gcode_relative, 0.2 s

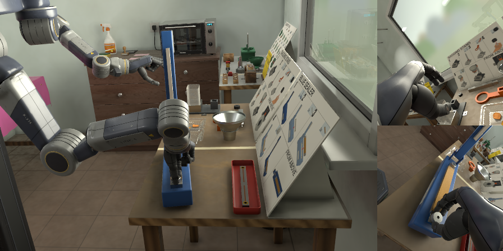R 492 -191 83, 0 0 -100, 5 100 0, 19, tips 15 30 124, 24 64 125, 6 64 125, -10 40 64, -21 39 58. L 459 378 220, 68 17 -71, -69 -18 -70, 47, tips 15 -16 124, 23 -77 126, 6 -78 126, -10 -40 66, -22 -39 59. Base. Camera 511 -1008 554, 3 93 -37, 100 -6 -7

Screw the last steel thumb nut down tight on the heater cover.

T1 G91 G1 X0.3 Y0.8 Z-0.8 A0.0 B0.1 C-19.1 S3.7
T1 M100 (index) -0.5 -1.2 0.5
T1 M100 (middle) 0.8 -1.4 0.5
T1 M100 (ring) 0.0 0.0 -2.5
T2 G91 G1 X0.3 Y-0.3 Z0.0 A0.0 B0.0 C0.0 S46.4
